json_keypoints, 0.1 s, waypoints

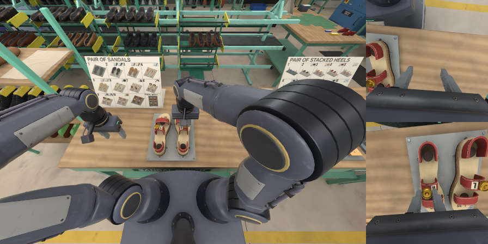R 365 -9 127, 0 0 -100, 0 100 0, 23. L 292 298 146, 0 0 -100, 0 100 0, 64. Base. Head 0 56. Camera 42 1 627, 56 0 -83, 0 -100 0
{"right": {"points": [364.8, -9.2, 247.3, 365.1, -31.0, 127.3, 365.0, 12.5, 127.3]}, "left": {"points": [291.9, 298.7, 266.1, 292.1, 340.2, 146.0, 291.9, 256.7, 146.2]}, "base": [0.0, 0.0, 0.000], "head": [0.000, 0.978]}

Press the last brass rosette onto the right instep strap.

{"right": {"points": [365.0, -9.6, 241.4, 364.9, -19.5, 121.4, 365.0, 0.5, 121.4]}, "left": {"points": [292.0, 298.0, 266.3, 292.2, 339.6, 146.2, 292.1, 256.0, 146.3]}, "base": [0.0, 0.6, 0.000], "head": [-0.002, 0.973]}
